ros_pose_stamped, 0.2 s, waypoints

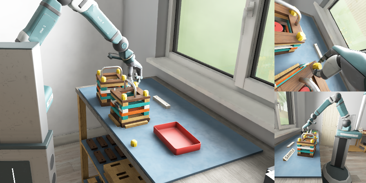R 325 -486 177, -20 -4 -98, 68 -72 -11, 12, tips 16 27 124, 15 64 124, 6 43 70. Base. Camera -1079 -396 714, 92 -7 -38, -6 -100 3
pose: {position: {x: 0.3252, y: -0.4863, z: 0.1775}, orientation: {x: -0.923, y: -0.371, z: 0.100, w: 0.019}}
gripper: {position: 0.0120}
thumb: {thumb_x: 0.0163, thumb_y: 0.0269, thumb_z: 0.1243}
index: {index_x: 0.0155, index_y: 0.0644, index_z: 0.1244}
middle: {middle_x: 0.0064, middle_y: 0.0434, middle_z: 0.0697}
base: {forward: 0.0000, left: 0.0000, turn_left: 0.000}

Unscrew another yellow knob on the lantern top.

pose: {position: {x: 0.3262, y: -0.4862, z: 0.1779}, orientation: {x: -0.908, y: -0.400, z: 0.122, w: 0.007}}
gripper: {position: 0.0148}
thumb: {thumb_x: 0.0152, thumb_y: 0.0252, thumb_z: 0.1243}
index: {index_x: 0.0158, index_y: 0.0672, index_z: 0.1244}
middle: {middle_x: 0.0064, middle_y: 0.0434, middle_z: 0.0716}
base: {forward: 0.0001, left: 0.0000, turn_left: 0.000}
